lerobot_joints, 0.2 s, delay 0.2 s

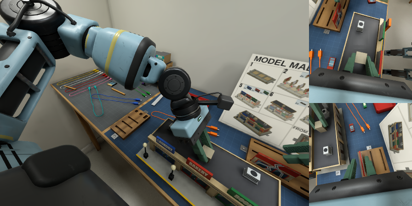R joints 128 53 -89 103 -65 66 -36, 531 -163 93, 7 56 -82, 99 -12 1, 26. L joints -26 146 61 118 130 -38 145, 422 23 84, -6 -57 -82, -99 11 0, 30. Torso joints 346. Base. Camera 206 47 388, 65 43 -63, 55 -84 0
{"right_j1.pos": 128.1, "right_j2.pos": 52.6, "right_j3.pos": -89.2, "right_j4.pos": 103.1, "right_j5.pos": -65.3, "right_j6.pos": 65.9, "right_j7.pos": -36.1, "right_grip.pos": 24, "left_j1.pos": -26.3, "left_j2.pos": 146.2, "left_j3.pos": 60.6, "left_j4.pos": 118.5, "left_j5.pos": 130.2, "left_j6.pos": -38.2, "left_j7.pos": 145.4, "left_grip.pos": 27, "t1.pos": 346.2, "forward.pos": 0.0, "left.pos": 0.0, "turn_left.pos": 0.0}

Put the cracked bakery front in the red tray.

{"right_j1.pos": 126.4, "right_j2.pos": 52.8, "right_j3.pos": -89.7, "right_j4.pos": 103.7, "right_j5.pos": -66.6, "right_j6.pos": 64.4, "right_j7.pos": -36.4, "right_grip.pos": 24, "left_j1.pos": -26.3, "left_j2.pos": 146.2, "left_j3.pos": 60.5, "left_j4.pos": 118.5, "left_j5.pos": 130.1, "left_j6.pos": -38.1, "left_j7.pos": 145.4, "left_grip.pos": 45, "t1.pos": 346.1, "forward.pos": 0.0, "left.pos": 0.1, "turn_left.pos": 0.0}
